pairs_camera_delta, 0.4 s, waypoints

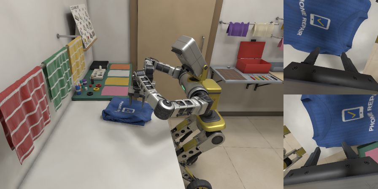R 32 13 1334, -10 87 48, -98 -16 9, 70. L -34 67 1188, -9 87 49, 98 15 -10, 70. Base. Camera 1526, 2 -88 -48

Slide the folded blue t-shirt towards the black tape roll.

R: position x=-41 y=-1 z=+2 rotation rx=-0.3 ry=+1.1 rz=-2.0 grip=+5 | L: position x=-67 y=-4 z=+5 rotation rx=-0.3 ry=+0.5 rz=-1.0 grip=+5 | base forward=+0 left=+0 turn_left=+0.0
